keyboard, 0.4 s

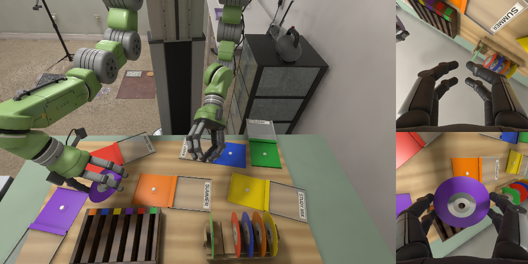R -234 513 268, 47 88 4, 88 -46 -16, 103, tips 19 -60 147, 18 59 147, -18 59 147, -18 -60 147. L 32 475 332, -18 44 -88, 86 51 8, 13, tips 18 15 146, 18 -14 146, -18 -15 146, -18 14 146. Base. Camera 662, 3 75 67, 100 -4 0

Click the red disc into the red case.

R> a90 f37 s9 k1 e1 j13 x15 L> d65 f30 s63 i10 e4 l20 x1
